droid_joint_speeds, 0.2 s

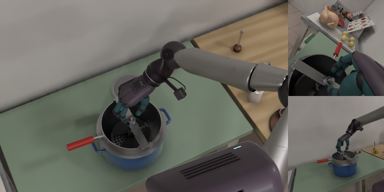R joints 31 56 72 92 -10 58 -79, 467 234 166, -5 12 -99, -33 94 13, 32, tips 15 23 124, 24 70 125, 6 70 125, -10 40 62, -21 39 57. Torso joints 722. Camera -263 298 1364, 55 -8 -83, -12 -99 1

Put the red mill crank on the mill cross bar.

[0.14, -0.09, -0.07, -0.29, 0.06, 0.10, 0.15, 0.67, 0.000, 0.000, 0.000, 0.000, 0.000, 0.000, 0.000, 0.000, 0.000, 0.000, 0.001, 0.007, 0.001, 0.004, 0.006, -0.001]
